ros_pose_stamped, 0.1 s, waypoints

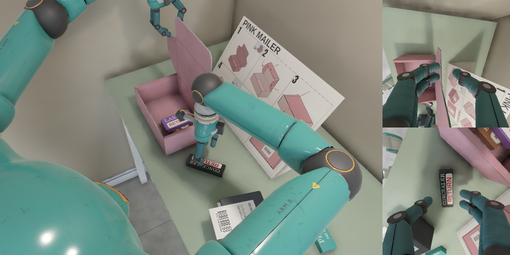R 461 -34 83, -1 -1 -100, 98 22 -1, 52, tips 0 -36 145, 12 34 147, -12 34 147. L 701 252 247, 20 -11 -97, 86 -45 22, 24, tips 0 21 146, 12 -20 146, -12 -20 146. Base. Camera 54 -279 763, 52 37 -77, 57 -82 -1
right_pose: {position: {x: 0.4609, y: -0.0336, z: 0.0832}, orientation: {x: -0.626, y: -0.780, z: 0.004, w: 0.000}}
right_gripper: {position: 0.0522}
right_thumb: {thumb_x: 0.0000, thumb_y: -0.0356, thumb_z: 0.1454}
right_index: {index_x: 0.0115, index_y: 0.0338, index_z: 0.1467}
right_middle: {middle_x: -0.0115, middle_y: 0.0337, middle_z: 0.1466}
left_pose: {position: {x: 0.7010, y: 0.2524, z: 0.2470}, orientation: {x: 0.851, y: 0.513, z: 0.055, w: 0.099}}
left_gripper: {position: 0.0240}
left_thumb: {thumb_x: 0.0000, thumb_y: 0.0213, thumb_z: 0.1457}
left_index: {index_x: 0.0115, index_y: -0.0198, index_z: 0.1464}
left_middle: {middle_x: -0.0115, middle_y: -0.0199, middle_z: 0.1464}
base: {forward: 0.0000, left: 0.0000, turn_left: 0.000}

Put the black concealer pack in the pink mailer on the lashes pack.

right_pose: {position: {x: 0.4605, y: -0.0358, z: 0.0630}, orientation: {x: -0.626, y: -0.780, z: 0.003, w: 0.000}}
right_gripper: {position: 0.0520}
right_thumb: {thumb_x: 0.0000, thumb_y: -0.0351, thumb_z: 0.1463}
right_index: {index_x: 0.0115, index_y: 0.0343, index_z: 0.1466}
right_middle: {middle_x: -0.0115, middle_y: 0.0339, middle_z: 0.1465}
left_pose: {position: {x: 0.7012, y: 0.2524, z: 0.2467}, orientation: {x: 0.851, y: 0.513, z: 0.055, w: 0.099}}
left_gripper: {position: 0.0241}
left_thumb: {thumb_x: 0.0000, thumb_y: 0.0214, thumb_z: 0.1461}
left_index: {index_x: 0.0115, index_y: -0.0198, index_z: 0.1462}
left_middle: {middle_x: -0.0115, middle_y: -0.0198, middle_z: 0.1462}
base: {forward: -0.0003, left: 0.0000, turn_left: 0.000}
